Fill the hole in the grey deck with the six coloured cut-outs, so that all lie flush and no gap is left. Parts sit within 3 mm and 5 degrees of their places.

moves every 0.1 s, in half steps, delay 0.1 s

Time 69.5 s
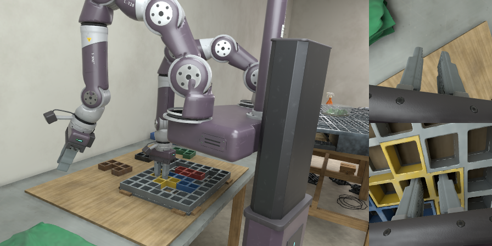C512 R483620519499600500413499549025e493493518 L418582444458591504462478590025e449461442

hold
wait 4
R503498500502500499500
hold
hold
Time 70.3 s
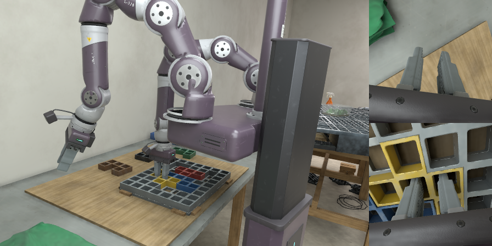C512 R483620519500600500413500549025e493493518 L418582444458591504462478590025e449461442

R504498502
R504488502
R503474500
R502452499
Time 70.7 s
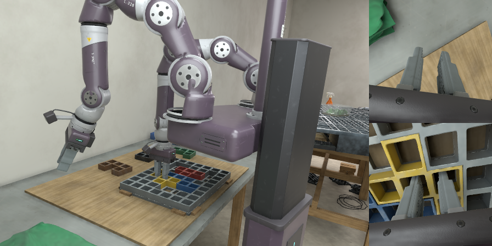C512 R483617519500600501413500549025e492491518 L418582444458591504462479590025e449461442

R500436503500500503500
R483448511503500516500
R464470522504502533500
R437486537509504548500
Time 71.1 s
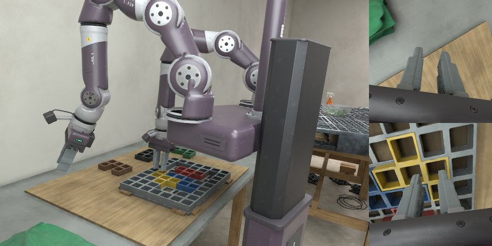C512 R480608521493600502413493549025e496482518 L418582444458591504462479590025e449461442

R414492553512504555500
R398494565512504545500
R396496569508506525500e498544525
R403502565501506502500
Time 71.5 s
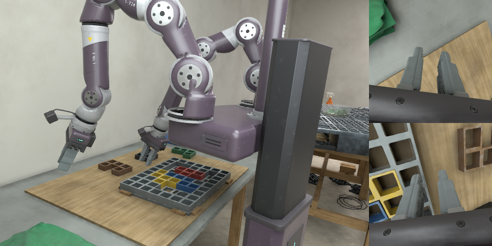C512 R459606533463592509422463550025e514492520 L418582444458591504462478590025e449461442

R408508561497506481500
R420520557492504462500
R427532559488504445500e409582545 Le499500498
R449556561487506435500e446640535
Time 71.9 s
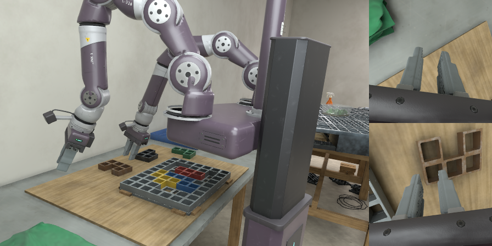C512 R440605539470595501419474552025e493491529 L417582444458591504462478590025e447461442

R485564570498508432500
R508534569509510451500
hold
R504502499
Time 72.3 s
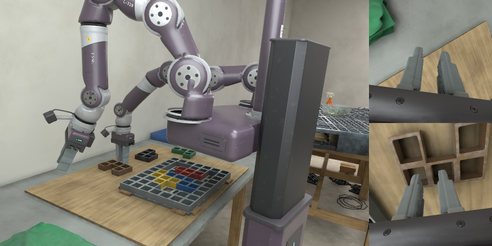C512 R438614548501600499417501556025e490512532 L417582445458591504462479590025e449461442

hold
hold
hold
hold
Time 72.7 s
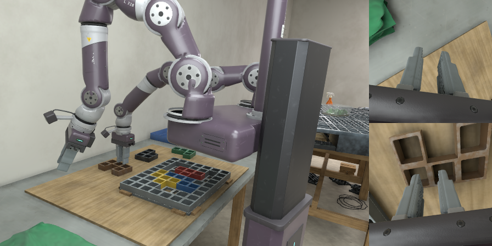C512 R438615547500600500417500556025e490513532 L418582444458591504462478590025e449461441

hold
hold
R504496502
hold
hold
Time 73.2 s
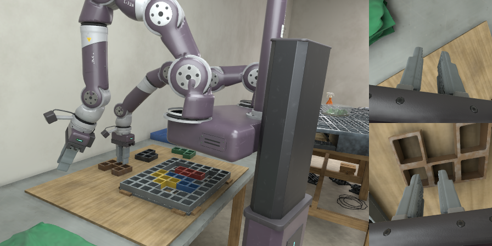C512 R438615547500600500417500556025e490513532 L418582444458591504462478590025e449461442

hold
R502504496
R500510494
R502516496
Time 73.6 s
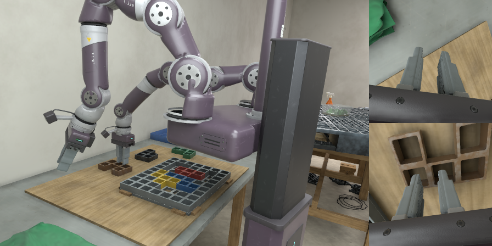C512 R438615547500600500417500556025e490513532 L418582444458591504462478590025e449461442

R504522499
R504524499
R504524499
R503516500
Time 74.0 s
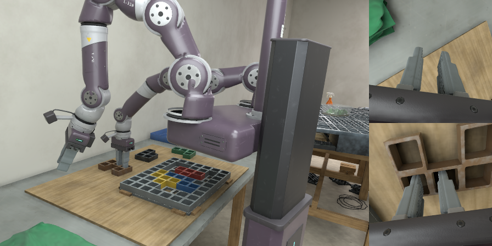C512 R438621547500600500417500556025e490519531 L418582444458591504462479590025e449461442

R501506502
hold
R502498499
R502498499500500500475
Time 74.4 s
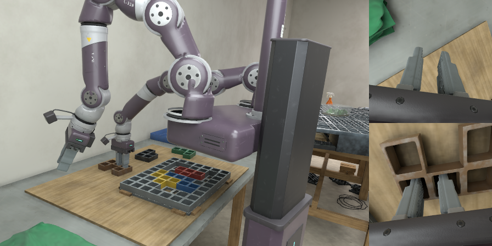C512 R438622547500600500417500556025e490521531 L418582444458591504462478590025e449461442

hold
hold
hold
hold
hold
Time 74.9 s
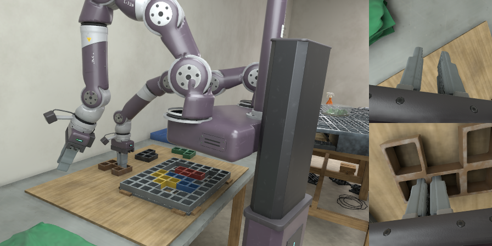C512 R438622547500600500417500556008e490521531 L418582444458591504462478590025e449461442

R506488500500498500500
R508472501500496500500
R515444503500490500500
R531426503500478500500
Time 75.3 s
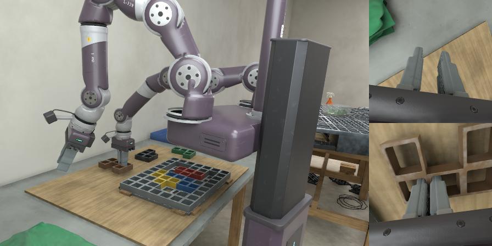C512 R439618547500600500416500554008e490517531 L418582444458591504462479590025e449461442

R551436504500462500500
R568458506499450498500
R575480508497444497500
R577492508499440498500
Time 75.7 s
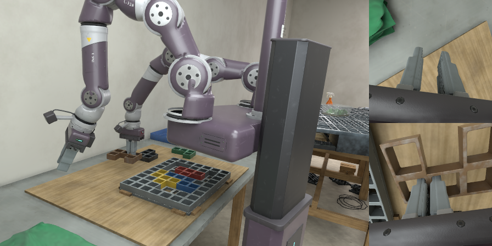C512 R451607548500600500402500522008e492495534 L418582444458591504462478590025e449461442

R579498507499440498500
R579498507499438498500
R577498508499440498500
R579498507499440498500
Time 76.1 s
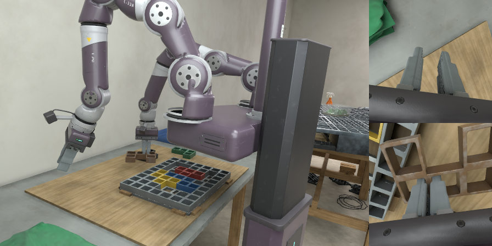C512 R465607550500600500402500483008e494488537 L418582444458591504462478590025e449461442

R579498507499440498500
R577498508498440501500
R577498508498440501500
R575498508500440500500
